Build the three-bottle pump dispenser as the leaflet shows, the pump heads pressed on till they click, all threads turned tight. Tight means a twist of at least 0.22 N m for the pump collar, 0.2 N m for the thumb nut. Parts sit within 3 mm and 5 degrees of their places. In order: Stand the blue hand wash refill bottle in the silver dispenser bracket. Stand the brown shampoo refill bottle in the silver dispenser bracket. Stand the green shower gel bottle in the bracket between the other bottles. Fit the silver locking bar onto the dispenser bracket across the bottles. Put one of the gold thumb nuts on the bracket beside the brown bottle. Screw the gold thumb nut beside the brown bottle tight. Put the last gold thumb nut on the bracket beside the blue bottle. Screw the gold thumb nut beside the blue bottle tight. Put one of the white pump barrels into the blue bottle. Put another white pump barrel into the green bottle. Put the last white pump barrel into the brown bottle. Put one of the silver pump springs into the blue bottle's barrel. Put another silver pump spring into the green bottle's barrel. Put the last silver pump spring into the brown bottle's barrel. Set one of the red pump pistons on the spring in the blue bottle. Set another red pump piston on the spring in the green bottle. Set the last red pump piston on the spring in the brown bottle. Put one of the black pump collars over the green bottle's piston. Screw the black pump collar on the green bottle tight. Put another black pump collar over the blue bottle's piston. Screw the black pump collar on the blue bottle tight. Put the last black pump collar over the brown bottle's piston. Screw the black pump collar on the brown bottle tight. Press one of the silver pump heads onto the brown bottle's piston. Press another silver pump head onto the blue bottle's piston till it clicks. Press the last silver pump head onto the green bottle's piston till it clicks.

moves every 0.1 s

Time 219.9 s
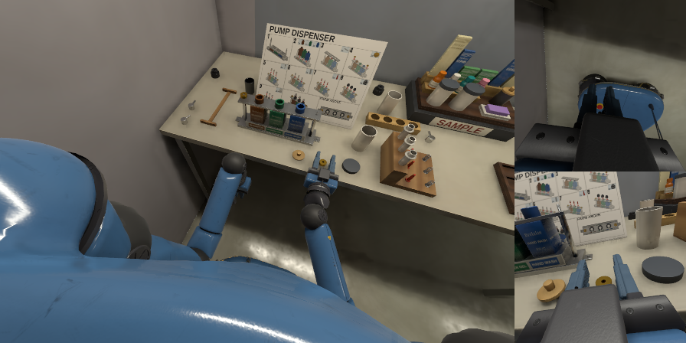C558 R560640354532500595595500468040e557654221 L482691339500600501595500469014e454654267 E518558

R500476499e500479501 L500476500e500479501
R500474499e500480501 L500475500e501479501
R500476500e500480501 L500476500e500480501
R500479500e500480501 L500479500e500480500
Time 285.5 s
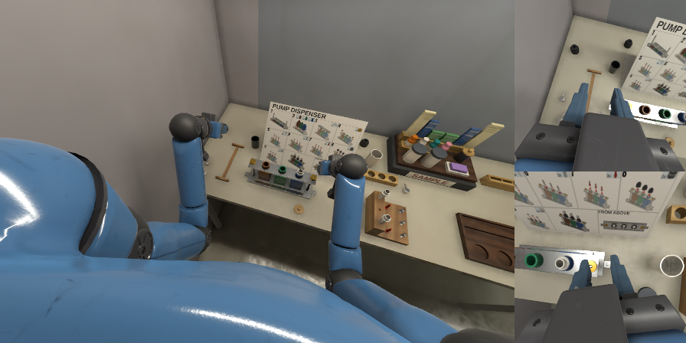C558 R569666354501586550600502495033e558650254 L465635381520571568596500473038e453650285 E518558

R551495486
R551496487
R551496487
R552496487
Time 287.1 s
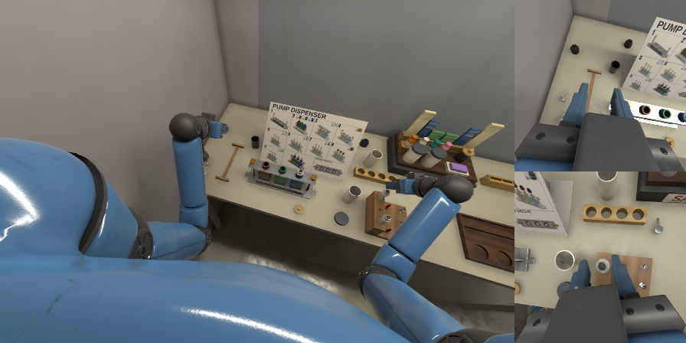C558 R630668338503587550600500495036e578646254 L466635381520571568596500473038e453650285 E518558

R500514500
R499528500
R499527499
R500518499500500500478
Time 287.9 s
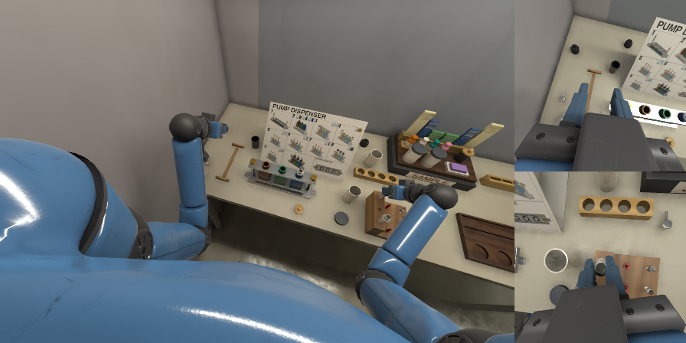C558 R630679338503587550600500495019e576648252 L466635381520571568596500473038e453650285 E518558

R500502500
R500502500500500500494 L501500501
hold
hold
hold
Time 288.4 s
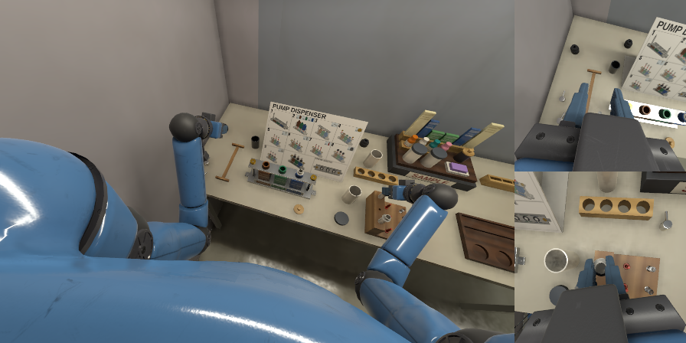C558 R630679338503586550600500495019e576648252 L466635382520571568596500473038e453650285 E518558

R500489500
R500475500
R500465501
R499463501
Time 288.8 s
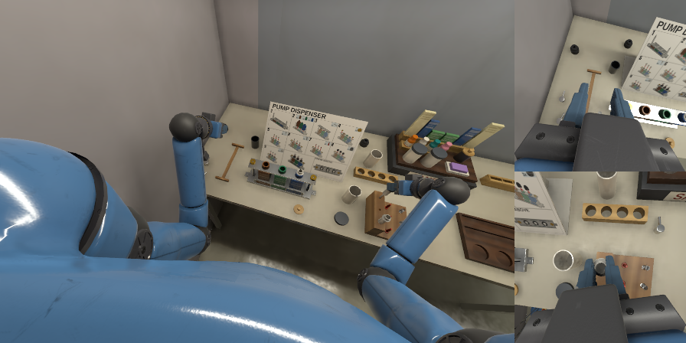C558 R630667338503587550600500495019e577647253 L466635381520571568596500473038e453650285 E518558

R494462502
R486465504
R471471508
R457479512
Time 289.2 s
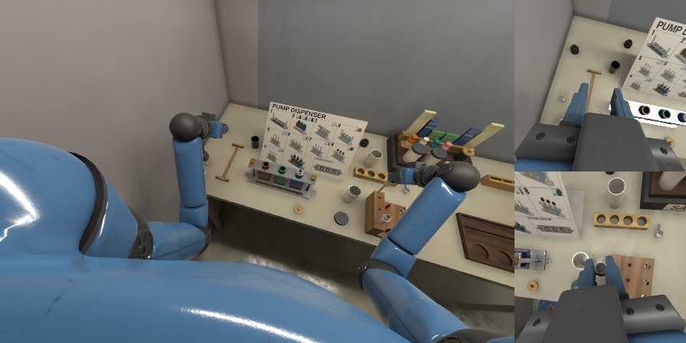C558 R620654341503587550600500495019e578645258 L466635381519571568596500473038e453650285 E518558

R451484514
R450486514
R449487513
R449488514
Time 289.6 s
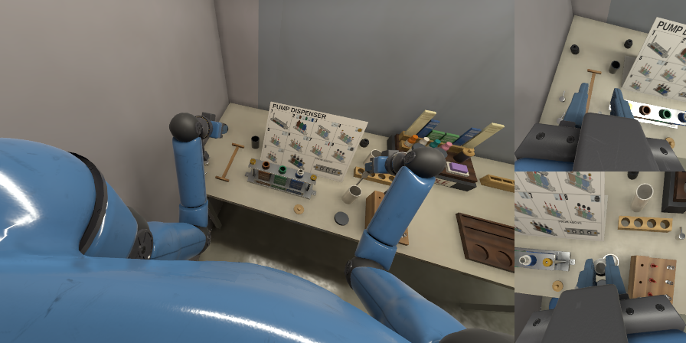C558 R598647347503587550600499495019e571646260 L466635381520571568596500473038e453650285 E518558

R450488514
R450488514
R450488514
R450488514
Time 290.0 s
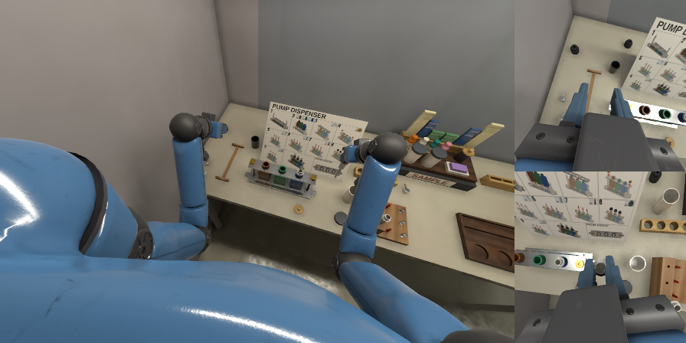C558 R576642353503587550600499495019e563645265 L466635381519571568596500473038e453650285 E518558

R449488514
R449489514
R450490514
R450490514
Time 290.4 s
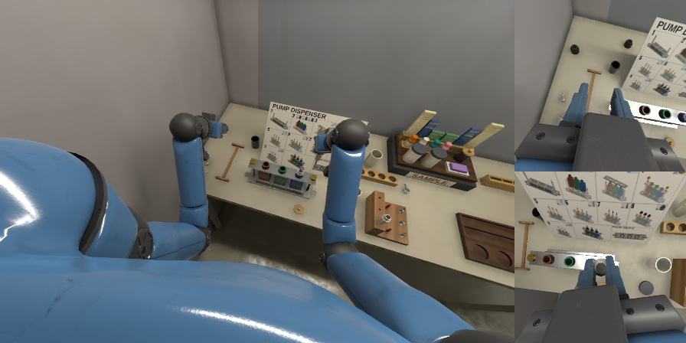C558 R553638360503587550600500495019e555642272 L466635381519571568596500473038e453650285 E518558

R449493513
R449498513
R454507513
R461516511
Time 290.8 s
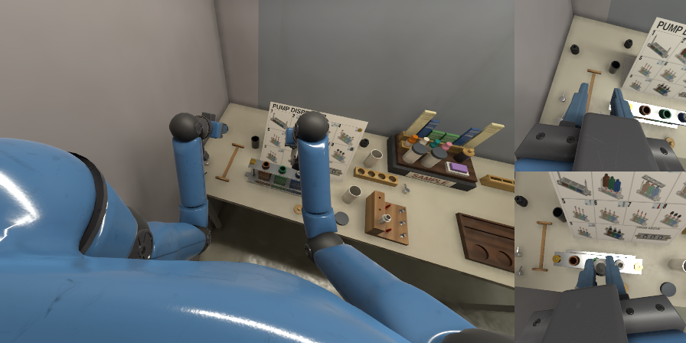C558 R532639365503587550600499495019e545639276 L466635381520571568596500473038e453650285 E518558

R476519506
R490518502
R498511500
hold
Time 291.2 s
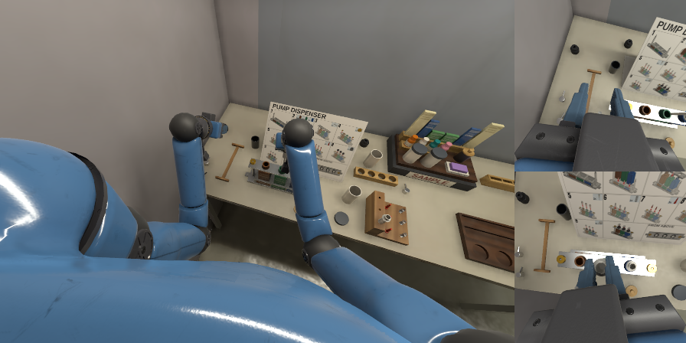C558 R527645367503587550600500495019e543640274 L466635381520571568596500473038e453650285 E518558

R500500500
R500500500
R500501500
R500505499501500501500
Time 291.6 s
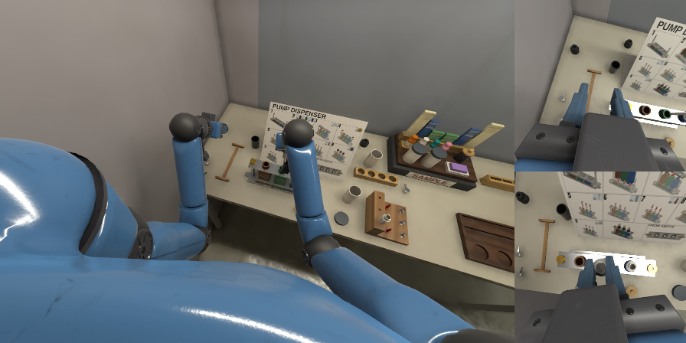C558 R528645367503586550600500495019e543640274 L466635381520571568596500473038e453650285 E518558

R500510498
R501519498501499501500
R500528499
R500535499
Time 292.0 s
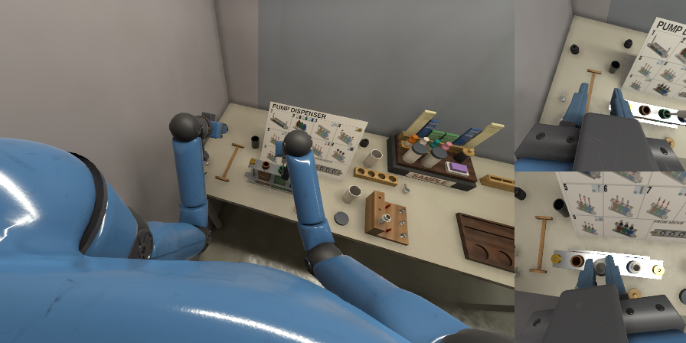C558 R527656366501586551600501496019e544643269 L466635381520571568596500473038e453650285 E518558

R500535500
R500527500
R500520500
R500519500
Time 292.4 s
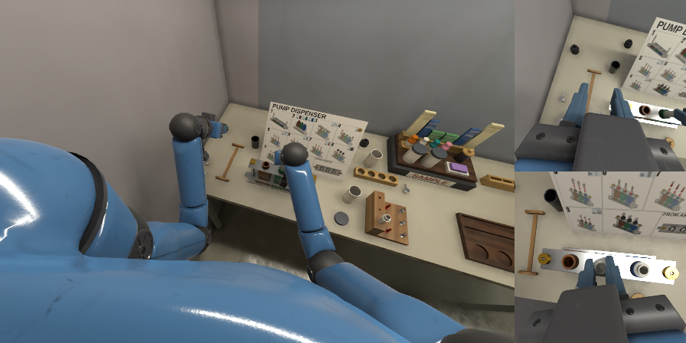C558 R527667366501586551600501496019e546645264 L466635381520571568596500473038e453650285 E518558

R500522499
R500522499
R499519500
R500510500
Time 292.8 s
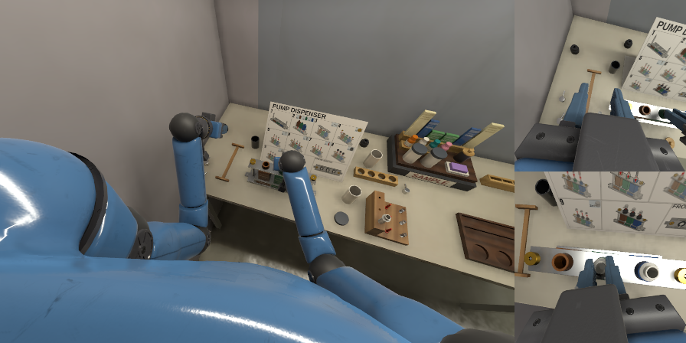C558 R527676366501586551600501496019e546647262 L466635381520571568596500473038e453650285 E518558

R500503499
hold
hold
R500501500500500500514
hold
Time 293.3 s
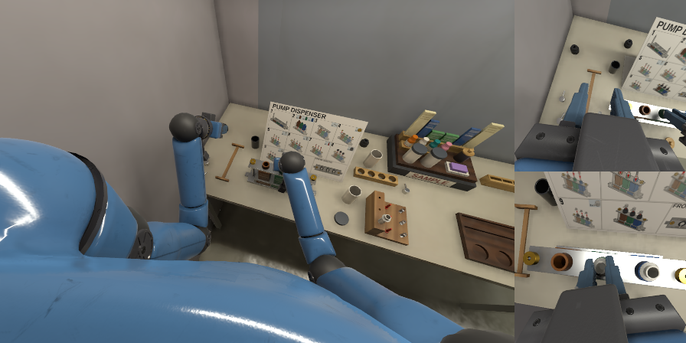C558 R527676366501586552600501496019e547647261 L466635381520571568596500473038e453650285 E518558

hold
hold
R501497500
R504486498500501500500
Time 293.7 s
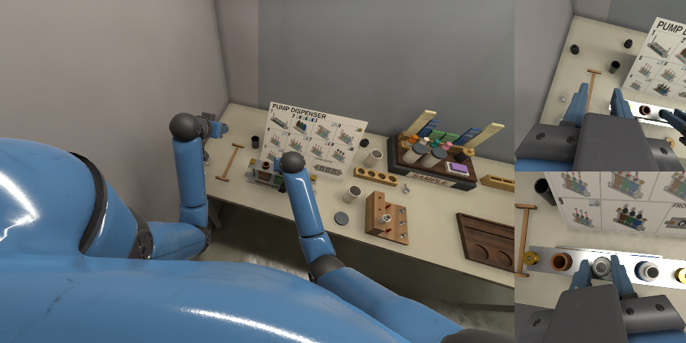C558 R528676366501586551600501496033e547647261 L466635381520571568596500473038e453650285 E518558

R510477494
R525479486500502500500
R539486478500503500503
R545491474500504500500
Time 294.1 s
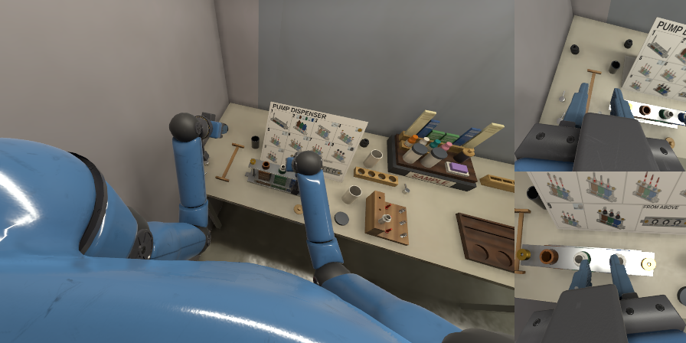C558 R540668359503586552600501492033e550648257 L466635381520571568596500473038e453650285 E518558

R546494474499504500500
R546496474499504500500
R545497474500504500500
R545497474500504500500
